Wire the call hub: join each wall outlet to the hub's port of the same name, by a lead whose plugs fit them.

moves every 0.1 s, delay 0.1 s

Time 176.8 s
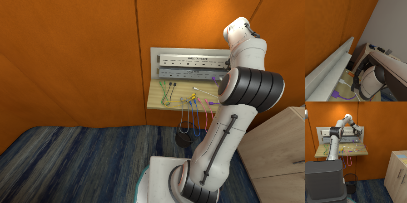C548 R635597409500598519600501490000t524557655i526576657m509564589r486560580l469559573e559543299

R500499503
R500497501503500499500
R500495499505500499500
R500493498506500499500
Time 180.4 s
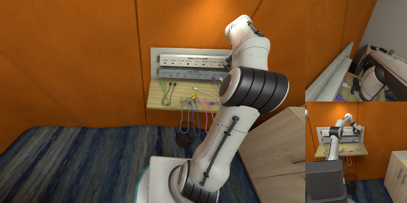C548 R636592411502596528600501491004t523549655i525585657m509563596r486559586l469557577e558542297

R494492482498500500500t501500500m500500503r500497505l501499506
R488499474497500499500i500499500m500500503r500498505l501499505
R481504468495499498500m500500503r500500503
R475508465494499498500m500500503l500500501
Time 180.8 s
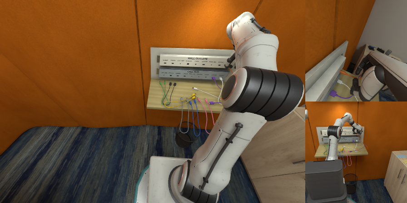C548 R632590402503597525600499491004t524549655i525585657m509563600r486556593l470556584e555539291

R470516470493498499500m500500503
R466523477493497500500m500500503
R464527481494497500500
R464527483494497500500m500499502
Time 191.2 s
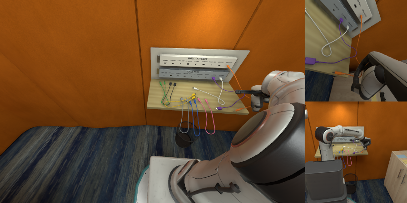C548 R650617344534593484550497587000t525557655i527576657m510564589r485561579l469559572e540531257

hold
hold
hold
R499495508501507502500
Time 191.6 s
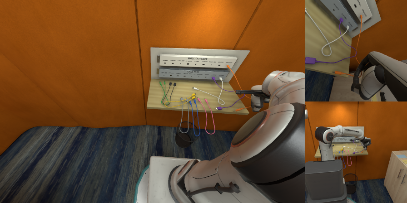C548 R650617344533593484550497586000t525557655i527576657m510564589r485561579l469559572e540531257

R498491515501515503500
R498491519501518502500
R497495519502518501500
R496498519502518501500
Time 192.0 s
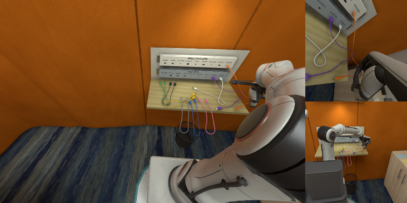C548 R649615350526594480567497574000t525557655i527576657m510564589r485561579l469559572e543531260

R495500518502517501500
R495501519502517501500
R496501519502518501500
R496501518502518501500
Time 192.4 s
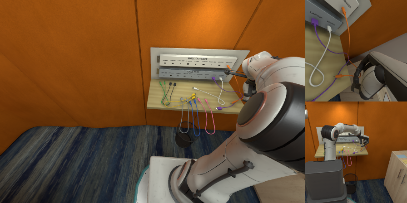C548 R646615358518596477585497553000t525557655i527576657m510564589r485561579l469559572e548532268

R496503515502516501500
R497509509504510502500
R500515502506505503500
R501517496507502503500
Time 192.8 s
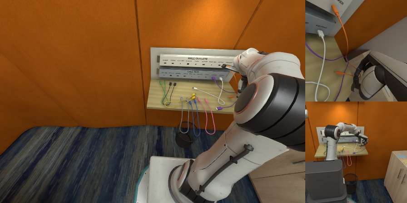C548 R645618364511597479594497535000t525557655i527576657m510564589r485561579l469559572e552533276

R501517494508500503500
R501517493508499502500
R502516493507499502500
R501514494506500502500
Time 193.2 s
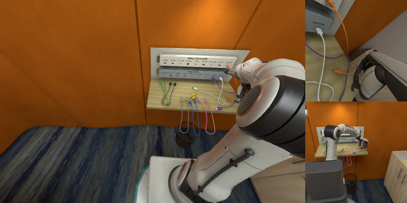C548 R645626362507599489594497534000t525557655i527576657m510564589r485561579l469559572e552533274

R501511496505500502500
R500509496504500501500
R500509496504500501500
R500510496505500501500
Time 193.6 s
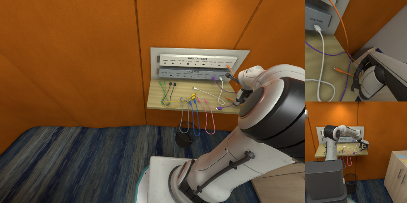C548 R646631361504600496594498534000t525557655i527576657m510564589r485561579l469559572e551533272

R501509497504499501500
R500506498502500501500
R500501499
hold
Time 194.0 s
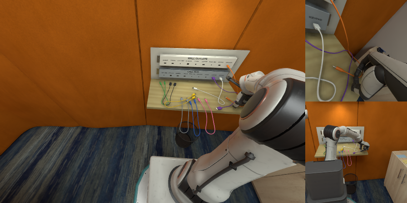C548 R646635360503600501594497534000t525557655i527576657m510564589r485561579l469559572e551532271

hold
R499501499
R498502499
Rt501505497i501495497m500499503r500499502l501499502
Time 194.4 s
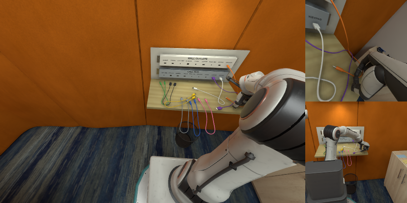C548 R646635360503600501594497534000t525557655i527576657m510564589r485561579l469559572e551532271

Rt500497499i499503499m499499508r500498506l501497507
Rt500492500i499508500m499496512r501495510l501498508
Rt500492500i499509500m500499508r500498510l501498509
Rr500499507
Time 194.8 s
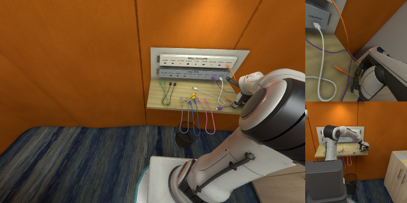C548 R645635360503600501594497534000t525552655i526581656m509561600r486557588l469556580e551532271

Rm500500503r500500503
Rm500500503r500500502l501500501
Rm500500503
Ri500499500m500501503
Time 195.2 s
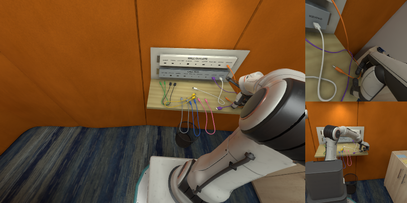C548 R645635360503600501594497534004t524548654i526585656m509561603r486557593l470555584e551532271

R500499499
R500494499
R500487499
R498481498
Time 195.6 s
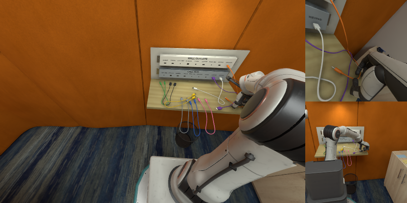C548 R646634360503600501594497534004t524548655i526585656m509562606r486557594l470555584e551532270

R497479498
R498486498
hold
hold
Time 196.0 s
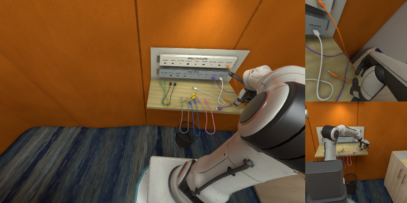C548 R645627359503600501594497534004t524548654i526585656m509562606r486557594l470555584e549532268

hold
hold
hold
hold
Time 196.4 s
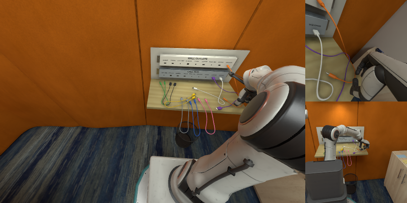C548 R645628359503600501594497534004t524548654i526585656m509562606r486557594l470555584e549532268

hold
hold
hold
hold
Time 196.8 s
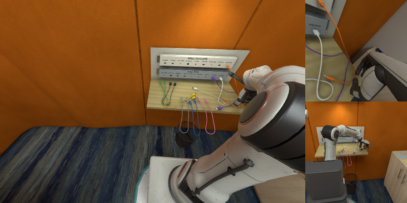C548 R645628359503600501594497534004t524548654i526585656m509562606r486557594l470555584e549532268

hold
hold
hold
R489494501501496500500
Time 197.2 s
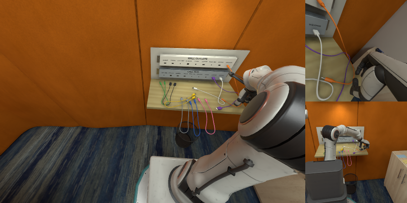C548 R645628359503600501594497534004t524548654i526585656m509562606r486557594l470555584e549532268

R478488504501493500500
R468483508501491500500
R463484513500489501500
R461490519500487501500
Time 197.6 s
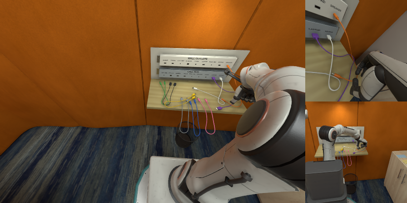C548 R635622362503600502590496544004t524548654i526585656m509562606r486557594l470555584e545531263

R462495525501487502500
R463498528501487502500
R463499529501487502500
R463500530501487501500
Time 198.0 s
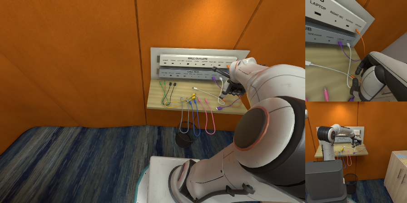C548 R618620373501600503580497561004t524548654i526585656m509562606r486557594l470555584e542531260

R464501530501487501500
R466504532501488502500
R469508533502488502500
R475515533502490502500
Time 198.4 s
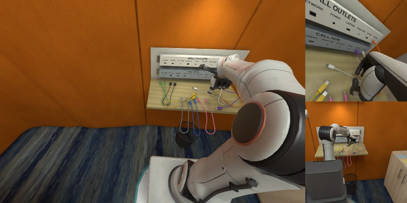C548 R603621387500600503567497574004t524548654i526585656m509562606r486557594l470555584e543531264

R481518531501492501500
R487517526501494501500
R491512519502496501500
R496507510
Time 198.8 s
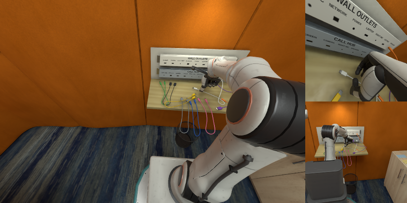C548 R595629399499600504558498581004t524548654i526585656m509562606r486557594l470555584e546532273

R499502503
hold
hold
hold
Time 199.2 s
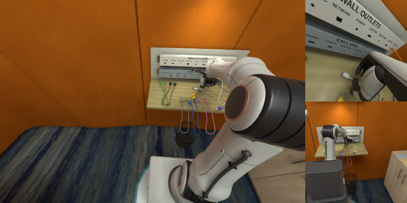C548 R594630401498600505557497582004t524548654i526585656m509562606r486557594l470555584e547533275

hold
hold
R501499499
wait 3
R496505501500497500500
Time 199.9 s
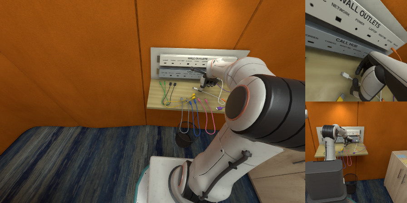C548 R595630401498600505558497582004t524548654i526585656m509562606r486557594l470555584e547533275

R493511503500494500500
R494512503500495500500
R497509501
R499508499
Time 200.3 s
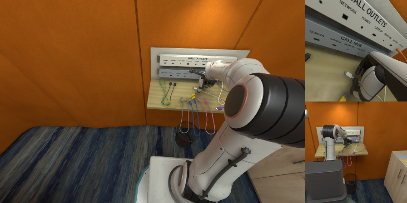C548 R593633402498600505553497585004t524548654i526585656m509562606r486557594l470555584e548533277

R499507499
R500504499
hold
Ri499500501
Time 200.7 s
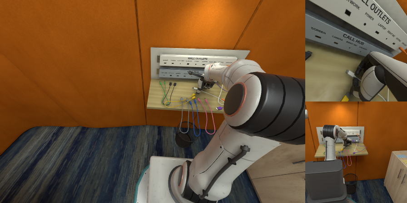C548 R592636403498600505552497585004t524548654i526585656m509562606r486557594l470555584e548533278

Rt500502501i500498501
Rt500504501i500496501
R500502499t500504500i500495500
Rt500504500i500495500
Rt500503500i501495500
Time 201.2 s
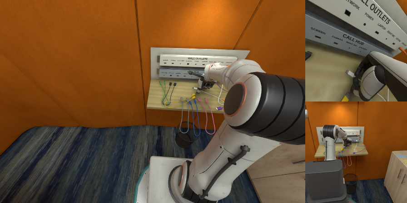C548 R592636403498600505553497585000t524552654i526580656m509562606r486557594l470555584e548533278

Rt500503500i501496500
Rt500503500i500496500
Rt500499500i499500500
Rt500502499i500497499m500500498r500500499l500500499
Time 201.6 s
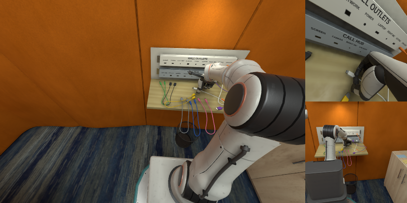C548 R592636403498600505553497585000t524555654i526576656m509562606r486557594l470555584e548533278

Rt501503499m500500496r500501496l500501497
Rm500500495r500500496l500500496
Rm500500496r500501496l500501497
Rm500500497r500501497l501501498
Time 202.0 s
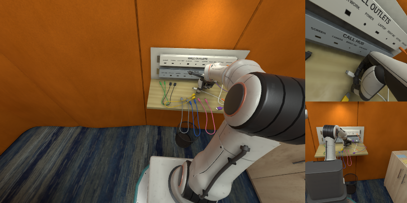C548 R592636403498600505553497585000t524555654i526576656m509562601r486557590l470556581e548533278

hold
hold
R500495498
R500489497
R500488496501505500500t500503499i500497499m499500499l500500499
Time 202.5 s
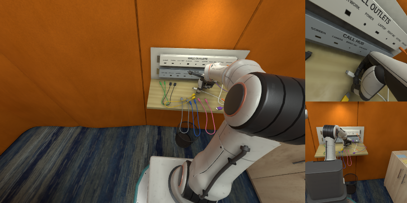C548 R592636402498600505552497585000t525555654i526576656m510562599r486558588l470557580e548533277

R500491496501512501500t500504498i501496498m499500498r500500498
R499494497502516501500m500501496r499501497l500500497
R500495498502517501500t501505498i501495498r499501497l500501497
R500496498502517501500t501506497m500501497r500501497
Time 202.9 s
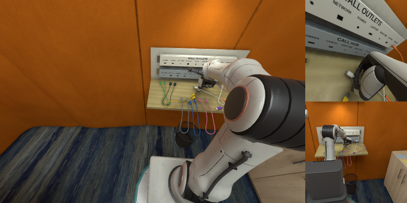C548 R592632401497600507565496576000t525556654i527575656m509562597r486558586l470557578e546533275

R500496498502517501500i501494497m500500498l501501498
R500496498502518501500t501508496i501493496m500500498r500501498
R499496498502518501500m500500498
R499495498502518501500t501509496i502492496m500500498r499501498l500500499
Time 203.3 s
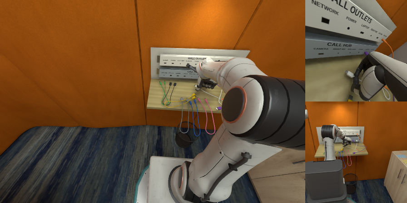C548 R592630401498599511580495559000t525555655i527575656m509563594r486559583l470558575e545533275

R499495498502517501500m500501497r499501498l500500498
R500496497501517501500
R499497497501518501500
R499497498502518501500t501509495i501491495m500500499r500501498l500501499
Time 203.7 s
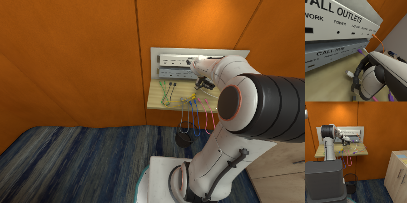C548 R592628400499599515595496532000t525556655i528575657m509564590r485560581l469559573e544533278

R499496498502517501500
R500497498501518501500
R500496498501517501500
R500491497501514501500
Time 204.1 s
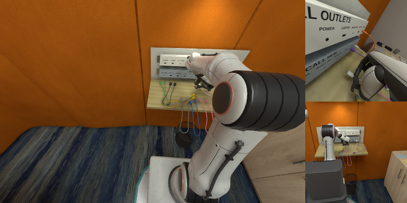C548 R592627399503598518600497505000t525556655i527575657m509564589r485561579l468560572e544534283

R502483494501512501500
R505469491501507501500
R508457490
R512451491
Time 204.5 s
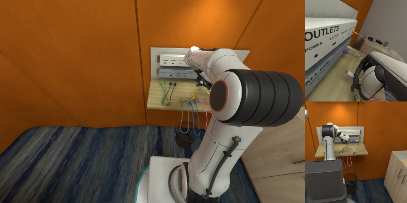C548 R593622398505598519599498488000t525556655i527575657m509564589r485561579l468560572e544535283

R516454494
R525460500499500500500
R533468505
R540483507
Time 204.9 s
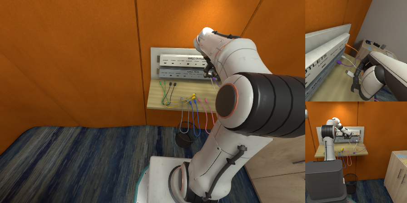C548 R600600395504598519599498487000t525556655i527575657m509564589r485561579l468560572e545534280

R542497506
R536504504
R526504502
R513501500
